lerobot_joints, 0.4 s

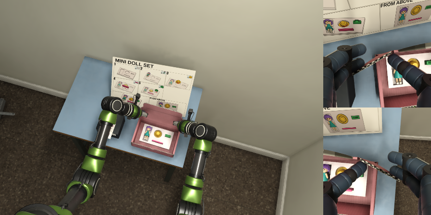R joints -2 26 80 44 -85 78, 709 -116 974, 45 8 -89, 15 -99 -1, 30, tips 0 -23 145, 12 23 147, -12 25 147. L joints -1 27 78 45 -88 75, 713 123 974, 44 -11 -89, -20 -98 2, 31, tips 0 24 146, 12 -23 147, -12 -25 147. Torso joints 696. Base. Camera 133 -53 2477, 38 4 -92, 26 -96 6
{"right_j1.pos": -1.8, "right_j2.pos": 25.5, "right_j3.pos": 80.3, "right_j4.pos": 43.7, "right_j5.pos": -85.3, "right_j6.pos": 77.8, "right_grip.pos": 24, "right_thumb_x.pos": 0.0, "right_thumb_y.pos": -23.3, "right_thumb_z.pos": 145.4, "right_index_x.pos": 11.5, "right_index_y.pos": 23.1, "right_index_z.pos": 146.7, "right_middle_x.pos": -11.5, "right_middle_y.pos": 25.0, "right_middle_z.pos": 147.1, "left_j1.pos": -0.5, "left_j2.pos": 27.0, "left_j3.pos": 78.1, "left_j4.pos": 45.2, "left_j5.pos": -87.6, "left_j6.pos": 74.6, "left_grip.pos": 24, "left_thumb_x.pos": 0.0, "left_thumb_y.pos": 23.6, "left_thumb_z.pos": 145.5, "left_index_x.pos": 11.5, "left_index_y.pos": -23.4, "left_index_z.pos": 147.0, "left_middle_x.pos": -11.5, "left_middle_y.pos": -25.0, "left_middle_z.pos": 147.1, "t1.pos": 695.9, "forward.pos": 0.0, "left.pos": 0.0, "turn_left.pos": 0.0}

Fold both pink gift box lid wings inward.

{"right_j1.pos": -9.2, "right_j2.pos": 22.6, "right_j3.pos": 86.5, "right_j4.pos": 25.5, "right_j5.pos": -72.1, "right_j6.pos": 109.4, "right_grip.pos": 23, "right_thumb_x.pos": 0.0, "right_thumb_y.pos": -24.7, "right_thumb_z.pos": 145.5, "right_index_x.pos": 11.5, "right_index_y.pos": 23.5, "right_index_z.pos": 146.7, "right_middle_x.pos": -11.5, "right_middle_y.pos": 20.9, "right_middle_z.pos": 146.1, "left_j1.pos": -7.7, "left_j2.pos": 23.3, "left_j3.pos": 85.6, "left_j4.pos": 28.3, "left_j5.pos": -74.0, "left_j6.pos": 105.5, "left_grip.pos": 23, "left_thumb_x.pos": 0.0, "left_thumb_y.pos": 23.6, "left_thumb_z.pos": 145.0, "left_index_x.pos": 11.5, "left_index_y.pos": -23.3, "left_index_z.pos": 147.0, "left_middle_x.pos": -11.5, "left_middle_y.pos": -21.1, "left_middle_z.pos": 146.2, "t1.pos": 696.0, "forward.pos": 0.2, "left.pos": 0.2, "turn_left.pos": 0.0}
